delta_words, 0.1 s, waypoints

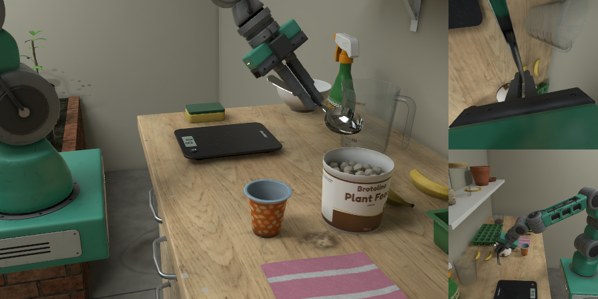R 167 273 870, 62 77 -14, 75 -53 38, 9. Camera 1334, 0 40 92, 100 0 0

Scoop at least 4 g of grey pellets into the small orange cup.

R right 47 up 38 near 28 tipaway 16 cw 29 tipright 9 close 9
